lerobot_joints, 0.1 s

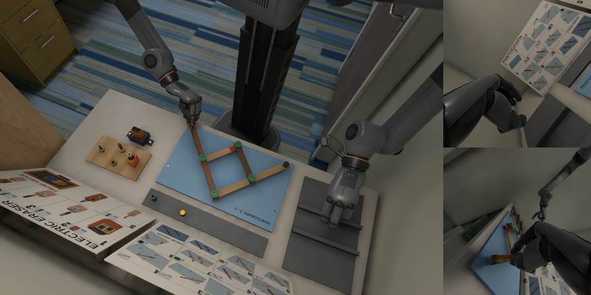R joints 31 62 -87 116 -10 2 13, 371 -10 913, 44 37 -82, -28 92 26, 0, tips 17 37 124, 24 54 125, 6 45 64, -14 43 57. L joints 44 110 -110 112 -56 -41 147, 418 504 979, 35 30 -88, -92 -3 -38, 29, tips 17 -24 123, 26 -70 124, 6 -70 124, -13 -40 66. Torso joints 796. Base. Camera 748 364 1696, -40 -26 -88, -58 81 3
{"right_j1.pos": 31.0, "right_j2.pos": 62.1, "right_j3.pos": -86.9, "right_j4.pos": 115.9, "right_j5.pos": -10.4, "right_j6.pos": 2.4, "right_j7.pos": 12.6, "right_grip.pos": 0, "right_thumb_x.pos": 17.1, "right_thumb_y.pos": 37.0, "right_thumb_z.pos": 123.7, "right_index_x.pos": 24.1, "right_index_y.pos": 54.0, "right_index_z.pos": 125.1, "right_middle_x.pos": 5.6, "right_middle_y.pos": 44.8, "right_middle_z.pos": 63.5, "right_ring_x.pos": -13.6, "right_ring_y.pos": 42.9, "right_ring_z.pos": 56.7, "left_j1.pos": 44.3, "left_j2.pos": 110.1, "left_j3.pos": -109.9, "left_j4.pos": 112.0, "left_j5.pos": -56.0, "left_j6.pos": -41.1, "left_j7.pos": 146.8, "left_grip.pos": 31, "left_thumb_x.pos": 16.6, "left_thumb_y.pos": -23.8, "left_thumb_z.pos": 123.2, "left_index_x.pos": 25.6, "left_index_y.pos": -69.7, "left_index_z.pos": 124.5, "left_middle_x.pos": 5.6, "left_middle_y.pos": -69.8, "left_middle_z.pos": 124.5, "left_ring_x.pos": -13.1, "left_ring_y.pos": -40.1, "left_ring_z.pos": 66.3, "t1.pos": 795.6, "forward.pos": 0.0, "left.pos": 0.0, "turn_left.pos": 0.0}

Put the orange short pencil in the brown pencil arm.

{"right_j1.pos": 30.6, "right_j2.pos": 61.6, "right_j3.pos": -86.8, "right_j4.pos": 115.1, "right_j5.pos": -10.4, "right_j6.pos": 2.6, "right_j7.pos": 12.3, "right_grip.pos": 0, "right_thumb_x.pos": 21.1, "right_thumb_y.pos": 48.3, "right_thumb_z.pos": 119.7, "right_index_x.pos": 23.1, "right_index_y.pos": 43.4, "right_index_z.pos": 120.8, "right_middle_x.pos": 5.6, "right_middle_y.pos": 44.8, "right_middle_z.pos": 64.2, "right_ring_x.pos": -13.5, "right_ring_y.pos": 43.0, "right_ring_z.pos": 56.7, "left_j1.pos": 44.3, "left_j2.pos": 110.1, "left_j3.pos": -109.9, "left_j4.pos": 112.0, "left_j5.pos": -56.0, "left_j6.pos": -41.1, "left_j7.pos": 146.7, "left_grip.pos": 31, "left_thumb_x.pos": 16.7, "left_thumb_y.pos": -24.1, "left_thumb_z.pos": 123.2, "left_index_x.pos": 25.4, "left_index_y.pos": -69.7, "left_index_z.pos": 124.4, "left_middle_x.pos": 5.6, "left_middle_y.pos": -70.3, "left_middle_z.pos": 123.9, "left_ring_x.pos": -13.3, "left_ring_y.pos": -40.3, "left_ring_z.pos": 66.2, "t1.pos": 795.6, "forward.pos": 0.0, "left.pos": 0.1, "turn_left.pos": 0.0}
